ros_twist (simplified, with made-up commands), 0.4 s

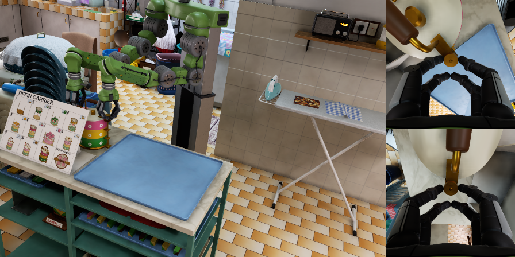R 644 7 1005, 0 0 -100, 79 61 0, 27, tips 18 -21 146, 18 22 147, -18 8 143, -18 -8 143. L 546 185 1005, 0 0 -100, -99 13 0, 27, tips 18 21 146, 18 -21 147, -18 -8 143, -18 8 143. Base. Camera 1157 1605 1761, -56 -69 -46, -81 58 11

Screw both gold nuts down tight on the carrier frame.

right_twist: {linear: {x: 0.015, y: 0.025, z: 0.000}, angular: {x: 0.00, y: 0.01, z: 1.64}}
right_gripper: {position: 0.024}
right_thumb: {thumb_x: 0.000, thumb_y: 0.002, thumb_z: 0.000}
right_index: {index_x: 0.000, index_y: -0.003, index_z: 0.000}
right_middle: {middle_x: 0.000, middle_y: 0.018, middle_z: 0.008}
right_ring: {ring_x: 0.000, ring_y: -0.018, ring_z: 0.008}
left_twist: {linear: {x: -0.032, y: -0.009, z: -0.001}, angular: {x: 0.00, y: 0.00, z: 1.77}}
left_gripper: {position: 0.024}
left_thumb: {thumb_x: 0.000, thumb_y: -0.005, thumb_z: 0.000}
left_index: {index_x: 0.000, index_y: 0.006, index_z: 0.000}
left_middle: {middle_x: 0.000, middle_y: -0.018, middle_z: 0.008}
left_ring: {ring_x: 0.000, ring_y: 0.018, ring_z: 0.008}
cmd_vel: {linear: {x: 0.000, y: 0.000}, angular: {z: 0.000}}
